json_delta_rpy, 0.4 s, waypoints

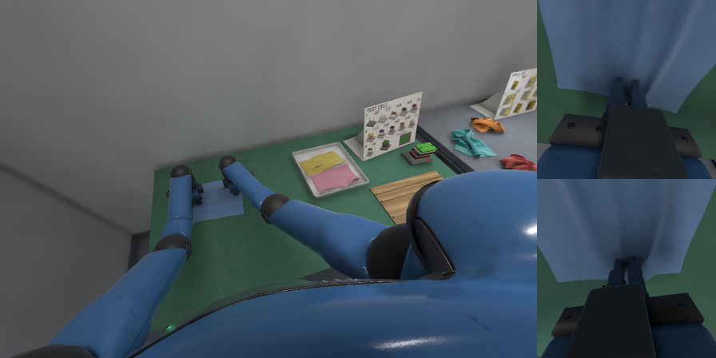R 615 -5 814, 0 0 -100, 100 0 0, 11. L 620 183 814, 0 0 -100, -100 0 0, 14. Base. Head -17 54. Camera 99 -22 1613, 56 -17 -81, -30 -95 0

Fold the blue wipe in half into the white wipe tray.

{"right": {"position": {"x": 0.6, "y": -0.1, "z": -1.5}, "rotation": {"roll": 0.2, "pitch": -0.2, "yaw": 0.4}, "grip": 0.09}, "left": {"position": {"x": 1.6, "y": 0.3, "z": 4.3}, "rotation": {"roll": 0.1, "pitch": -0.2, "yaw": -0.4}, "grip": 0.21}, "base": {"forward": 0.0, "left": -0.2, "turn_left": 0.0}, "head": {"pan": -0.1, "tilt": 0.0}}
